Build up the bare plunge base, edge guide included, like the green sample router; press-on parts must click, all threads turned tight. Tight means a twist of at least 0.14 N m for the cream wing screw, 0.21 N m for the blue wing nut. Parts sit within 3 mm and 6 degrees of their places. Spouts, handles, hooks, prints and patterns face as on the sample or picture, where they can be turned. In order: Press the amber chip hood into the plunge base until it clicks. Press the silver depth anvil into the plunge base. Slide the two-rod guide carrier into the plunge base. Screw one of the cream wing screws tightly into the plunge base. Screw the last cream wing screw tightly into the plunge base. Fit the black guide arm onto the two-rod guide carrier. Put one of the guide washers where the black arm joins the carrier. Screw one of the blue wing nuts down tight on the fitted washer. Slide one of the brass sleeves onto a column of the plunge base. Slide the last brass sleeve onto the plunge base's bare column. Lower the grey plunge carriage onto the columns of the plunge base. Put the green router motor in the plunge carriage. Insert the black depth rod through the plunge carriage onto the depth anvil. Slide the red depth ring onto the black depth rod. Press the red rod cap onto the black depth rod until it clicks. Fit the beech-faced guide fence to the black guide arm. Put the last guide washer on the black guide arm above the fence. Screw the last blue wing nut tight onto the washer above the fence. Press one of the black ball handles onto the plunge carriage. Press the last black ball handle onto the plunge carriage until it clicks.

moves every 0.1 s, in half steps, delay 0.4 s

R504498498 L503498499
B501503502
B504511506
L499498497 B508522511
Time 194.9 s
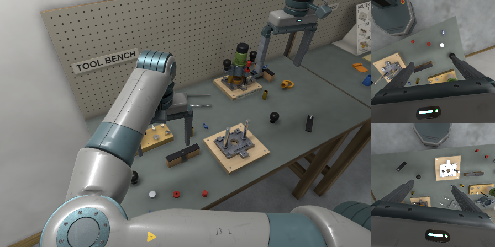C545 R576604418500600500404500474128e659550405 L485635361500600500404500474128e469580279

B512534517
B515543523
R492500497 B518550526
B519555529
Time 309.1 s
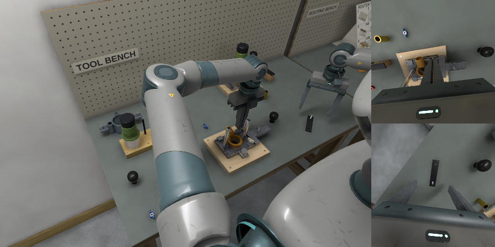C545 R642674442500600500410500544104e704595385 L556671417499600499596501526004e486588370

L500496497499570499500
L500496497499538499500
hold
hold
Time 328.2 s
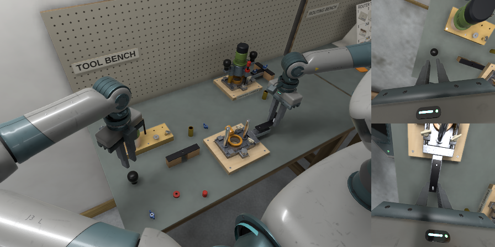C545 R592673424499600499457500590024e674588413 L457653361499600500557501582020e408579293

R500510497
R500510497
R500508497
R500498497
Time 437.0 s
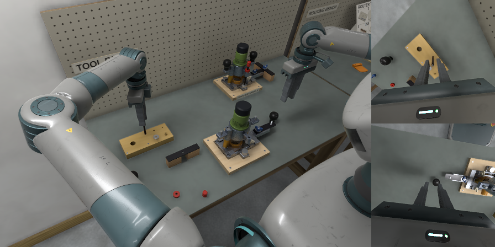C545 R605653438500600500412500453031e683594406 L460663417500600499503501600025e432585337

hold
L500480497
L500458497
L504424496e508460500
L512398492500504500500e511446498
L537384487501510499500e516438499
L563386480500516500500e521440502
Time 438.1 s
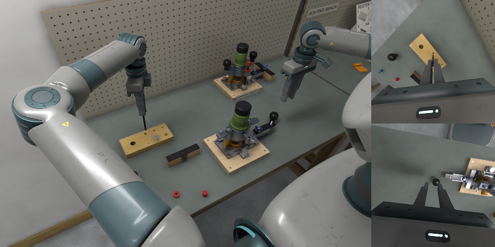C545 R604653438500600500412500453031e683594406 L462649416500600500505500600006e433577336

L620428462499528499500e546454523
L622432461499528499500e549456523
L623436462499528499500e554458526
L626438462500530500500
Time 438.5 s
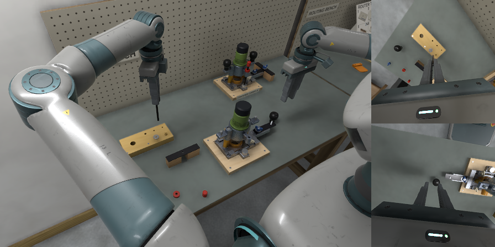C545 R605653438500600500412500453031e683594406 L481631411500600500520500598006e439565338

L626440462501530499500
L625444461501530499500
L626446460499530499500e571464530
L627448461499530499500e578462531
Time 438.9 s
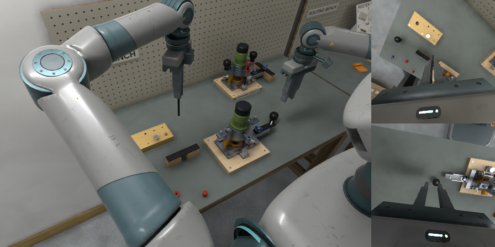C545 R605653438500600500412500453031e683594406 L500621406500600500535500594006e447558341

L627450461499530499500
L630452461501530499500
L630458458500530500500
L627468461500530500500e592476529
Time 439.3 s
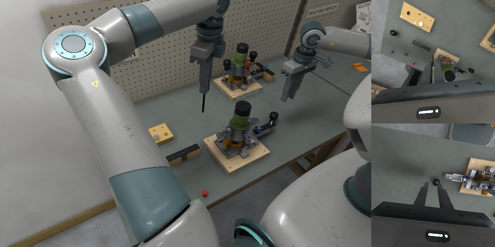C545 R605653438500600500412500453031e683594406 L519613401500600500549500587006e455553345

L612498465499526499500e581492529
L590534471500522497500
L556578481501514499500
L527608488
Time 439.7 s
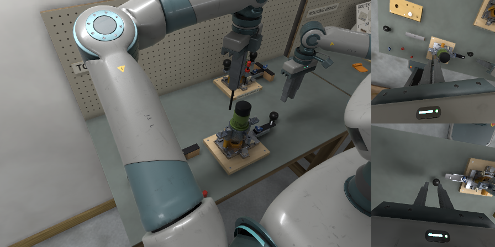C545 R605653438500600500412500453031e683593406 L540605395500600500563500578006e468547350

L507616493e496558531
L502608496e495554527
L499584496e496542520
L500562494e498534515
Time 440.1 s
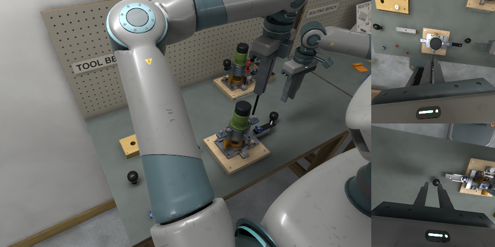C545 R605653438500600500412500453031e683594407 L557611390500600500573500569006e479550355

L499534496
L499516496
hold
hold
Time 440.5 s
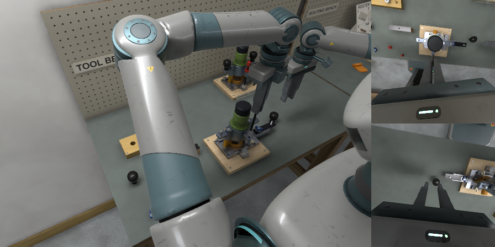C545 R604653438500600500412500453031e683594407 L557627390500600500573500568006e478556358

hold
hold
L500502497
L499506496
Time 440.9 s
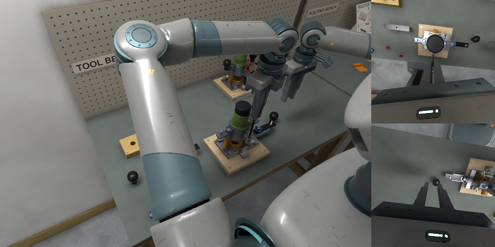C545 R605653438500600500412500453031e683594407 L557631390500600500573500568006e478558359

L499510496
L499510496
L499510496
L499510496
L500508497
hold
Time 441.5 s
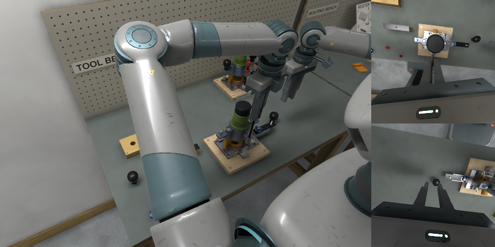C545 R605653438500600500412500453031e683594407 L557633390500600500573500568006e478559360

hold
hold
L497516497
L497534497
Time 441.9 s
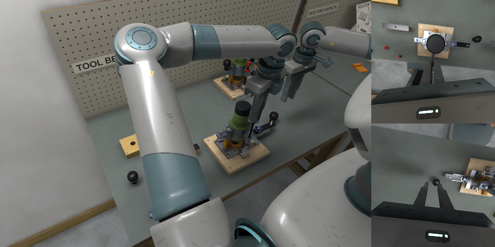C545 R605653438500600500412500453031e683594407 L557634390500600500573500568006e478560360

L499556496
L500568497e499538514
L500570497e499540514
L499564496e501536513
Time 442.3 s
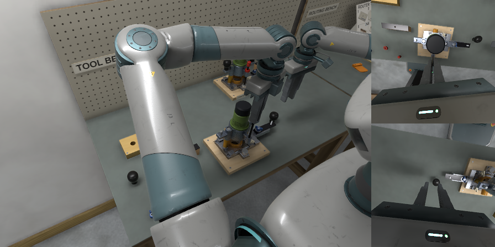C545 R605653438500600500412500453031e683594407 L557637390500600500573500568006e478561361

L499550496e501530510
L499536496
L500520497
hold
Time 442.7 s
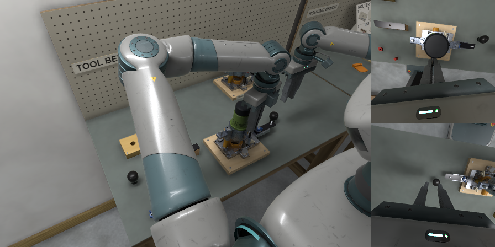C545 R605653438500600500412500453031e683594407 L557648390500600500573500568006e478567363

hold
hold
L499500496499500499533
hold
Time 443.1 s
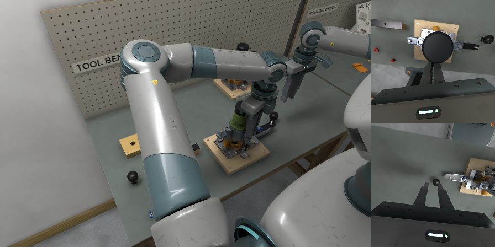C545 R605653438500600500412500453031e683594407 L557653390500600500573500568006e478570364

hold
hold
L500488497
L500470497
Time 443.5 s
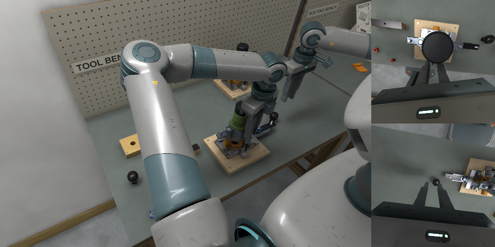C545 R605653438500600500412500453031e683594407 L557653390500600500573500568036e478570364

L499440499
L499410499
L499384499e504436477
L499366496e505426473
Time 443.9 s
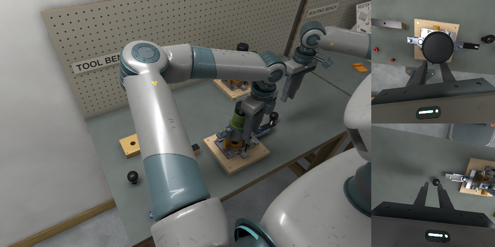C545 R605653438500600500412500453031e683594407 L557652390500600500573500568039e477570364

L479382484
L443428462
L409482443
L388524432500500500500e390512452
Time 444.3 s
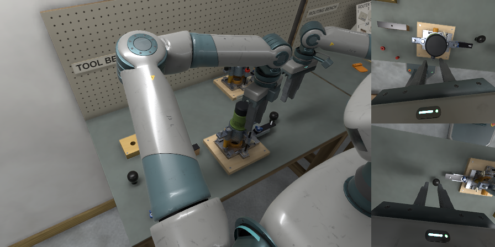C545 R604653438500600500412500453031e683594407 L557638390500600500573500568039e477564361

L382546429
L385558429
L388564429
L390568428e395546439
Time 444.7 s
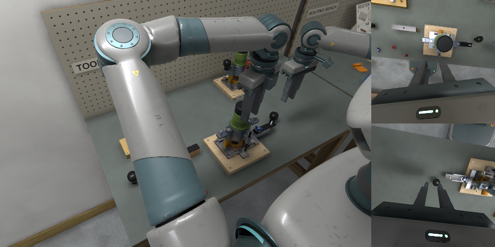C545 R605653438500600500412499453031e683593407 L546628383501600500573499568039e465556353

L391574429e399548435
L392576431
L395582434
L398586437
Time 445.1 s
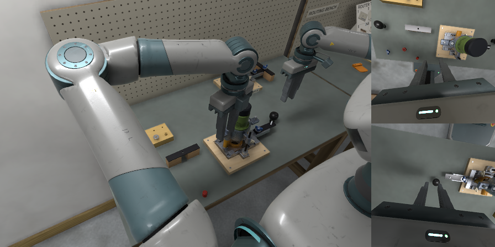C545 R605653438500600500412499453031e683594406 L527638372501600500573499568039e447563344

L403592440
L409596443
L423598449e439572434
L439594458
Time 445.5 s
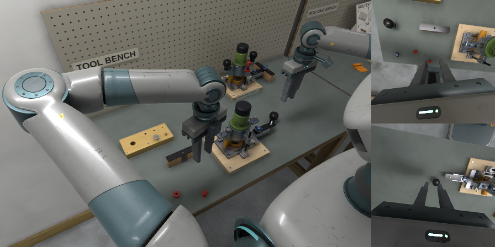C545 R604653438500600500412499453031e683594406 L510652361501600500573499568039e431572332

L459582470
L475566482
L486546491
hold
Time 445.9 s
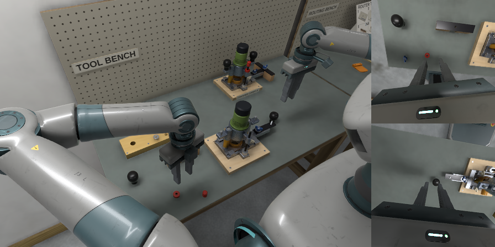C545 R604653438500600500412500453031e683594406 L496668353501600500573499568039e420584321

hold
hold
L500500497500498500500
hold
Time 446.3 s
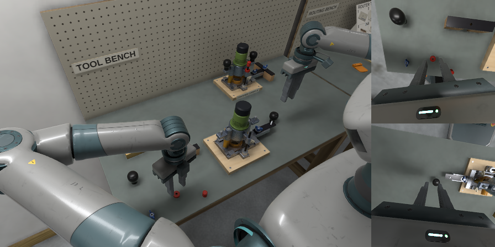C545 R605653438500600500412500453031e683594406 L493677351500600500573500568039e417591318

hold
L500510497
L499522496
L497536497
L497542497501500501500
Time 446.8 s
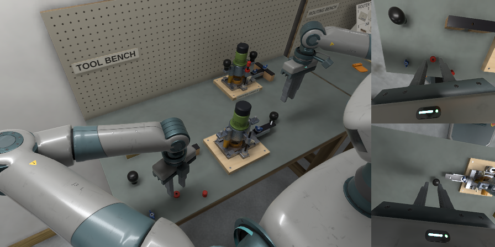C545 R605653438500600500412500453031e683594406 L493677351500600500573500569039e417591318

L499538499
L500528497
L500518497
hold
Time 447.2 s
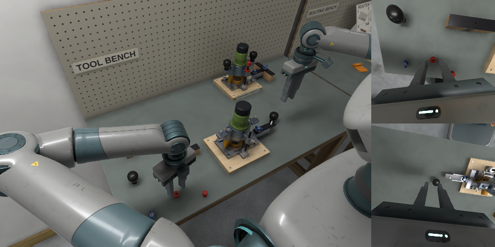C545 R605653438500600500412500453031e683594406 L493680351500600500573500569039e417593318

hold
hold
hold
L499498499500500500461
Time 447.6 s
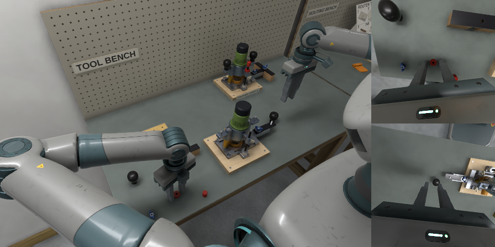C545 R605653438500600500412500453031e683594406 L493686351500600500573500569039e417598319

hold
hold
hold
hold
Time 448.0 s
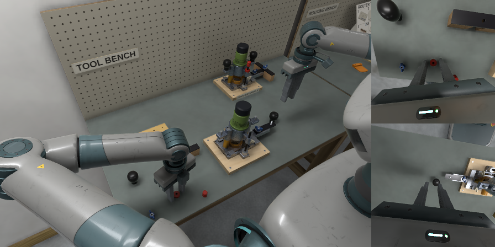C545 R605653438500600500412500453031e683594406 L493686351500600500573500569022e417598319

hold
L507482502
L518464508
L540440520
L561424533e544442563
L580414546e565432582
L590410553
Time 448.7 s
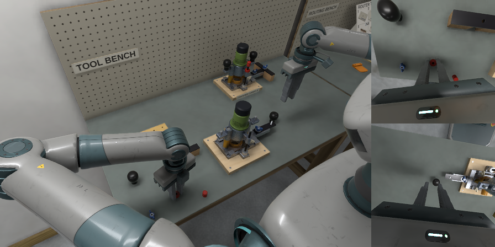C545 R604653438500600500412500453031e683594406 L493685352500600500573500569022e418596320

L598410556
L601410556
L605412558
L605414558
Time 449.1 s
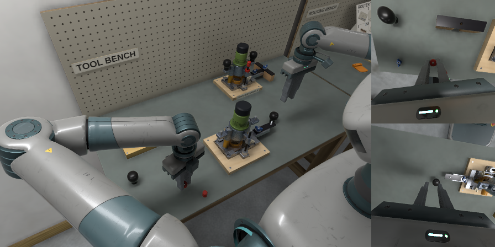C545 R604653438500600500412500453031e683594406 L501675356499600500573500569022e424589328

L605416561
L608420561501502499500e602448561
L609422562
L609424562
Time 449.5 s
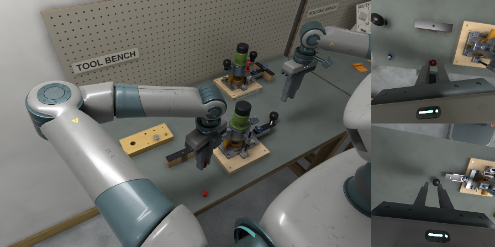C545 R605653438500600500412500453031e683594406 L518660366499600500573501569022e438578342

L609428562
L605438561
L589470549e593488536
L565504535e570504528
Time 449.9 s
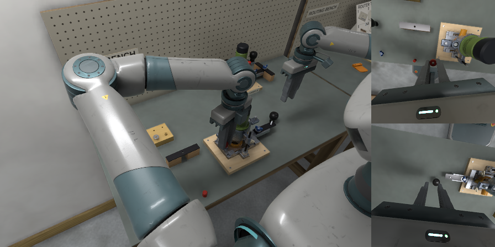C545 R605653438500600500412500453031e683593406 L537646378499600500573501568022e459568355

L537530520
L515538508
L504530502
hold
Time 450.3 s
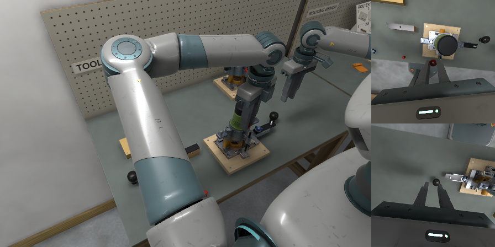C545 R605653438500600500412500453031e683594407 L554637388499600499573501568022e475565361

L500504497500500500500
hold
hold
hold
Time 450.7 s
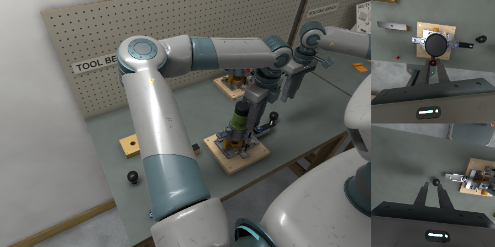C545 R604653438500600500412500453031e683594407 L557643390500600500573500568022e477568363

L497500497
L497506497
L499510496
L499512496
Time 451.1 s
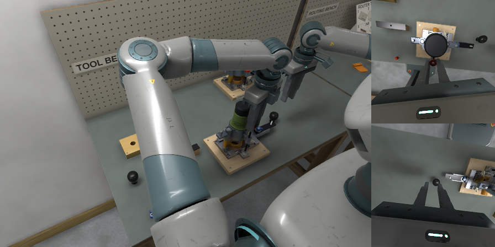C545 R605653438500600500412500453031e683594407 L557643390500600500573500568022e477568363

L499512496
L499512496
L499510496
L499510496
L500510497
